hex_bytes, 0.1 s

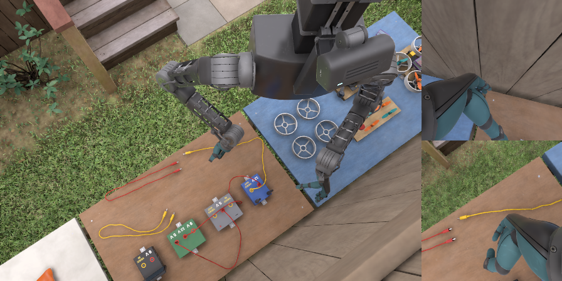R -25 1433 324, -55 53 -65, 18 83 53, 10, tips 17 29 106, 17 65 108, 6 43 74, -10 40 66. L 398 1356 157, -57 78 -26, -79 -44 42, 96, tips 15 12 123, 21 -106 124, 4 -106 125, -13 -107 122. Base. Camera 1530, -2 96 28, 100 2 0

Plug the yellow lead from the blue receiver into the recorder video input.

88982A8307597EC6BBE61800800800800800800800800800800800800800800800800800800000800800800800800800800800800800800800800800800
